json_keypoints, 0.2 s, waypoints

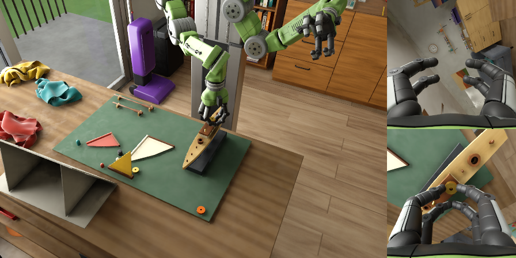R 435 218 154, 5 5 -100, -70 71 0, 17, tips 18 -17 146, 18 16 146, -18 6 142, -18 -4 142. L 342 481 492, 100 0 -9, -8 50 -86, 46, tips 18 31 131, 18 -31 131, -18 -31 131, -18 31 131. Base. Camera 1243 534 935, -65 -32 -69, -45 89 1
{"right": {"points": [429.4, 212.1, 273.8, 448.1, 205.3, 154.1, 422.2, 231.4, 154.2], "thumb": [18.4, -16.8, 145.5], "index": [18.4, 16.1, 145.9], "middle": [-18.4, 6.0, 142.1], "ring": [-18.4, -4.4, 142.0]}, "left": {"points": [222.5, 480.8, 503.4, 339.3, 497.1, 463.5, 344.7, 464.3, 520.7], "thumb": [18.0, 31.2, 130.6], "index": [18.4, -30.9, 130.9], "middle": [-18.4, -30.5, 130.7], "ring": [-18.4, 30.7, 130.6]}, "base": [0.0, 0.0, 0.000]}

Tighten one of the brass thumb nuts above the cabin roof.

{"right": {"points": [430.5, 211.8, 274.0, 443.5, 208.8, 154.3, 429.8, 225.8, 154.3], "thumb": [19.0, 3.6, 136.0], "index": [17.9, -14.6, 130.4], "middle": [-18.4, -11.0, 133.1], "ring": [-18.4, 12.7, 132.0]}, "left": {"points": [222.3, 480.8, 503.4, 339.1, 497.1, 463.6, 344.5, 464.4, 520.7], "thumb": [18.1, 31.2, 130.6], "index": [18.4, -30.9, 131.0], "middle": [-18.4, -30.1, 130.6], "ring": [-18.4, 30.7, 130.7]}}
